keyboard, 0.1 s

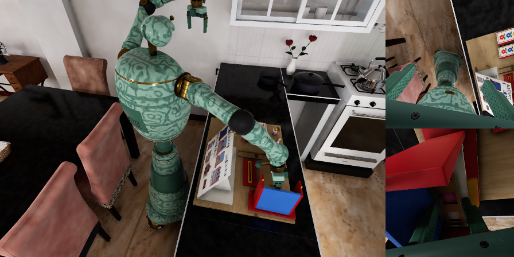R 406 910 554, 18 95 -27, 22 23 95, 41. L 24 417 1341, 3 100 3, 75 0 -66, 110. Base. Camera 1071, 0 68 74, 100 1 0

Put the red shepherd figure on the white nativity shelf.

R> d2 r9 w16
